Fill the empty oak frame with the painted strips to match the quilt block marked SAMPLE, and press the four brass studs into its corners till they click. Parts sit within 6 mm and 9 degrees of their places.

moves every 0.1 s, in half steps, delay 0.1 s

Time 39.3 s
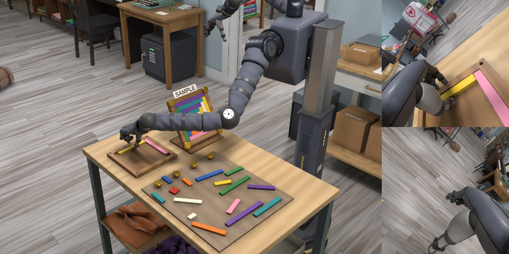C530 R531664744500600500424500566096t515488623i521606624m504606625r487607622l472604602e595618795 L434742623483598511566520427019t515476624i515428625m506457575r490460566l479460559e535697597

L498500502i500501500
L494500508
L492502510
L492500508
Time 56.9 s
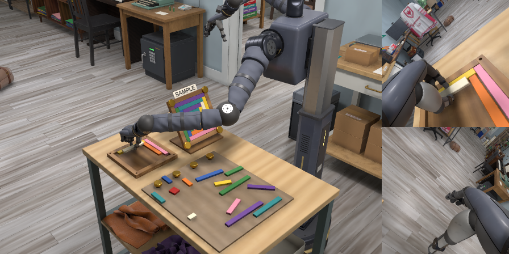C530 R531664744500600500424500565096t515488623i521606624m504606625r487607622l472604602e595617795 L436740618487598515565520426006t516469624i515439625m507456566r490458559l479460554e534690592

hold
hold
L500500498
hold
Lt500496499
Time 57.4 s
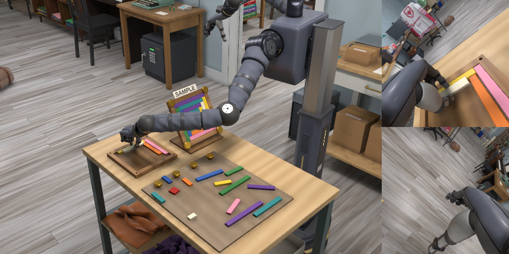C530 R531664744500600500424500565096t515488623i521606624m504606625r487607622l472604602e595617795 L436740617487598515565520426005t516468624i516439626m507456566r490458559l479460554e534690592

Lm500500501
L502498498r500500501
L502502498t500498500i500502500
L500508500t501500500i500501500m500500499r500500499
L500510502t500501500i500499500r500500499
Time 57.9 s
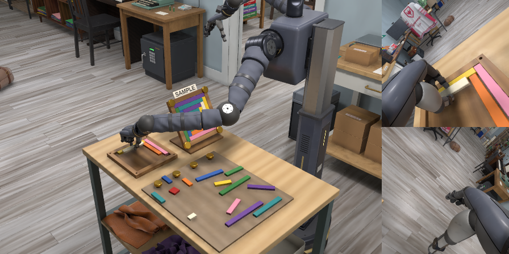C530 R531664744500600500424500566096t515488623i521606624m504606625r487607622l472604602e595617795 L436741617487598515565520426006t516469624i516439626m507456567r490458560l479460554e534691592

L500506502t500503500i500497500
Lt500504500i500496500
Lt500506500i500492500m500500502r500500502l500500501
L498500504t499504500m500502504r500502503l500500503
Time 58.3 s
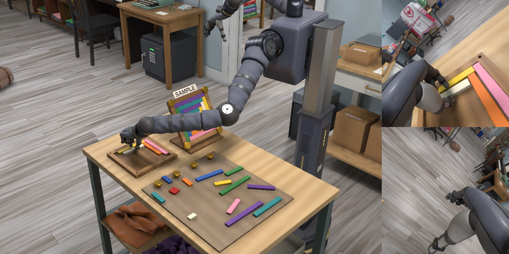C530 R530664744500600500424500566096t515488623i521606624m504606625r487607622l472604602e595617795 L436742617487598515565520426010t516472624i516436626m507456566r490458559l479460554e534691593

L494500510t499503500m500502504r500502503
L490500512i499499499m499500505r500501503l500500502
L492500508m499499504l500500502
L498500502m500500502r500500502
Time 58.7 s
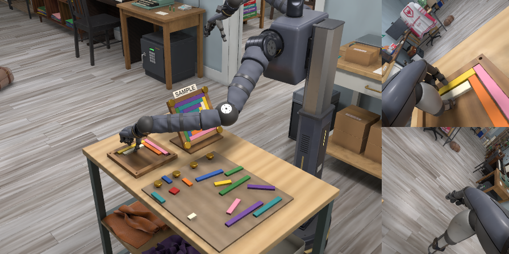C530 R531664744500600500424500566096t515488623i521606624m504606625r487607622l472604602e595617795 L435742619487598515565520426017t515476624i516430626m507458571r490460563l478460557e532691594

L506498496m500499502r500500502
L510480490e512488482
L514452486r500499502l500501501
L527442469498498500500
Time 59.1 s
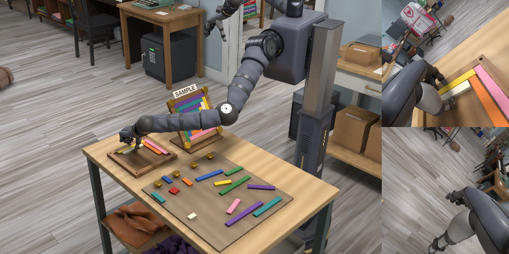C530 R530664744500600500424500565096t515488623i521606624m504606625r487607622l472604602e595618795 L435741618487598515565520426018t515476624i515430625m506457574r490460565l478460558e533690592

L553454441496494498500l501501501
L572474418496492496500
L580488408498492496500
L582498408498494496500e576500476
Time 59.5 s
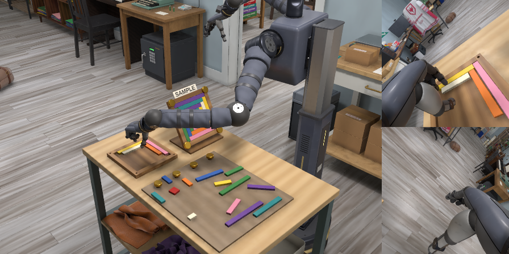C530 R531664744500600500424500565096t515488623i521606624m504606625r487607622l472604602e595618795 L446731607488598512568518429018t515476624i515430625m506456574r490459566l479461560e544687584

L582502410496494496500e574498480
L582502412496492496500e570498485
L584504412496492494500e568496487
L586502412496494496500e562500493
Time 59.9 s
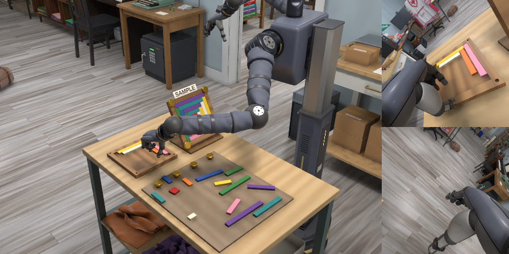C530 R530664744500600500424500566096t515488623i521606624m504606625r487607622l472604602e595618795 L464730587489599509572514432018t515476624i515430625m506456574r490459567l479461560e561688580

L586502414498492496500e554514505
L586502416498492494500e548514509
L586504416496492494500e540512509
L588504418496492496500e540504503
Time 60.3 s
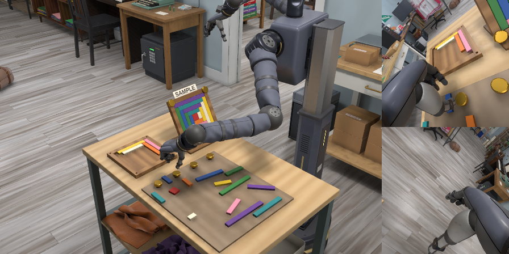C530 R531664744500600500424500566096t515488623i521606624m504606625r487607622l472604602e595618795 L483731567492599507576511436018t515476624i515430625m506456574r490459567l479461560e573689580

L590504420496494496500e532504503
L590502420496494494500e526500501
L588502420498492494500e520496500
L590504422498492494500e516492498
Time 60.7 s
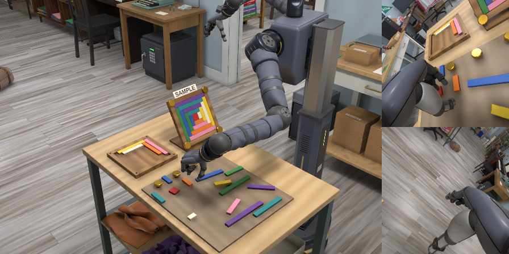C530 R531664744500600500424500565096t515488623i521606624m504606625r487607622l472604602e595618795 L503731549494600503580507440018t515476624i515430625m506456574r490459567l479461560e581690581

L592504424496492494500e518482494
L592506424496492496500
L592514426496492496500
L573526440498494496500
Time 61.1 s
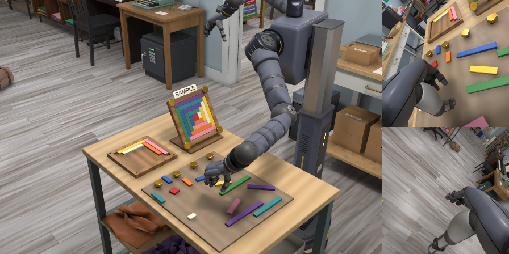C530 R530664744500600500424500566096t515488623i521606624m504606625r487607622l472604602e595617795 L523732532497600502584503445018t515476624i515430625m506456574r490459567l479461560e585687580

L543540463498496496500
L520536482
L506518494
hold
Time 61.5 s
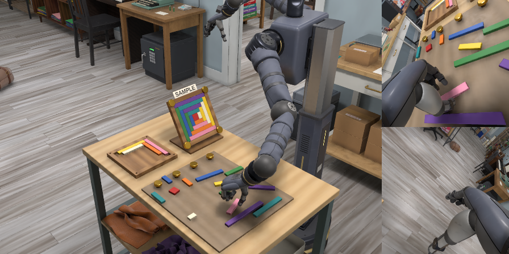C530 R531664744500600500424500565096t515488623i521606624m504606625r487607622l472604602e595617795 L535739523499600501586501448018t515476624i515430625m506456574r490459567l479461560e584683578

hold
L502500500
hold
L500506500t500496500i500507500
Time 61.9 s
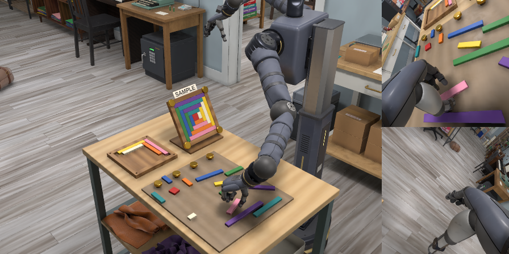C530 R531664744500600500424500566096t515488623i521606624m504606625r487607622l472604602e595617795 L535740523500600500586500448018t515476624i515430625m506456574r490459567l479461560e583683578

L500518502i500509500
L500522502t500496500i500504500
L500516500t500496500i500503500
L500508500
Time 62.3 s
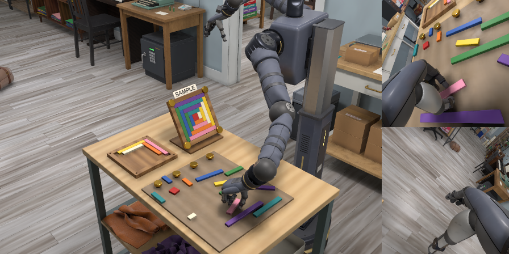C530 R531664744500600500424500566096t515488623i521606624m504606625r487607622l472604602e595617795 L535743523500600500586500448011t515473624i515437625m506456574r490459567l479461560e582684578

Lt499496500
L498504500t500496499i501504499m500500499r500500499l500500499
Lt501494499i501505499m500500497r500500497l500500498
L498504500500500500500i501505499l500500497
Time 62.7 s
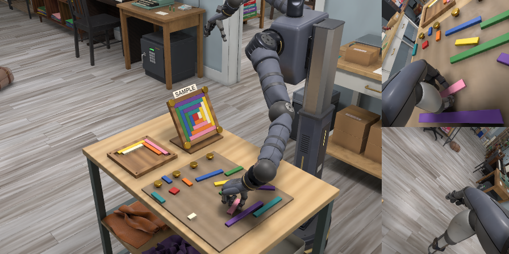C530 R531664744500600500424500565096t515488623i521606624m504606625r487607622l472604602e595617795 L535743523500600500586500448007t515470624i516439625m506456573r490459566l479461559e582684578

Lt500495499i500503499m500500497r500500497
L496488504500502500500t500494499i500503499m500500497r500500497l501499498
L488458508500506500500m500500497r500500497l501499498
L462442521500518500500m500500497r500500497l500499498
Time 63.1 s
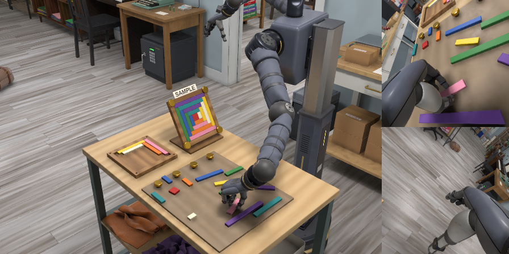C530 R531664744500600500424500565096t515488623i521606624m504606625r487607622l472604602e595618795 L534741523500600500585500447006t515469624i516440625m506456569r490460562l479460556e583684578

L427452542500536500500i501504499r500499498
L401472558500548500500m500500498l500499499
L393490564502552500500
L395498568502552500500
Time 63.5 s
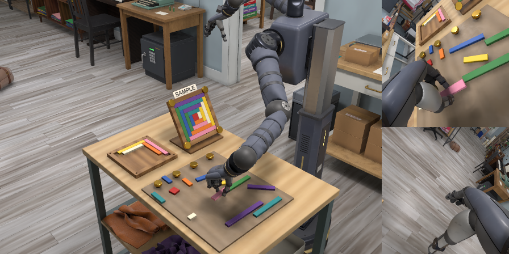C530 R531664744500600500424500566096t515488623i521606624m504606625r487607622l472604602e595617795 L520733531500600499570499429006t515469624i516440625m506456567r490459560l479459554e576682577

L399498572500550500500
L404498578500550500500
L406496582500552502500
L410496586502552500500
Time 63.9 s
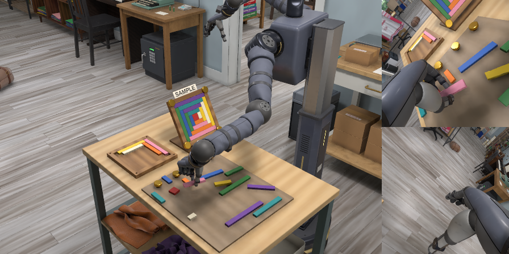C530 R531664744500600500424500566096t515488623i521606624m504606625r487607622l472604602e595617795 L498733547500600499538499407006t515469624i516440625m506456566r490459560l479459554e558681577

L414498592502550500500
L420496596500550500500
L426494600500552502500e428482523
L430496601502550502500e430472523
